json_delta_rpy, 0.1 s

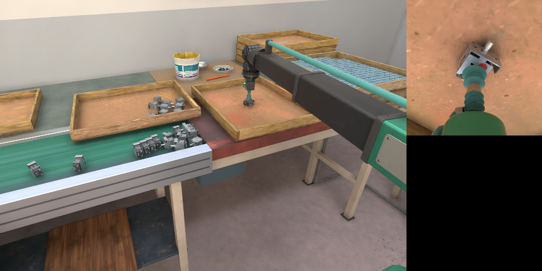R 850 583 49, 2 1 -100, 31 -95 -1, 40. Camera -190 360 492, 79 34 -51, 38 -92 -2

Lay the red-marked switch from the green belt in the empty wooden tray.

{"arm": {"position": {"x": -1.5, "y": -1.3, "z": 13.0}, "rotation": {"roll": 1.8, "pitch": -2.5, "yaw": 0.0}}}
